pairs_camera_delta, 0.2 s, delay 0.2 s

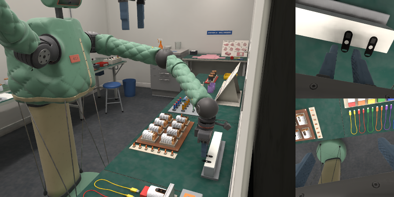R -43 -228 682, 3 94 33, -33 32 -89, 110. L 249 236 961, 3 94 33, -40 31 -86, 25. Camera 624, -3 -94 -33

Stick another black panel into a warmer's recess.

R: position x=+0 y=+0 z=+0 rotation rx=+0.0 ry=+0.0 rz=+0.0 | L: position x=+2 y=+7 z=+2
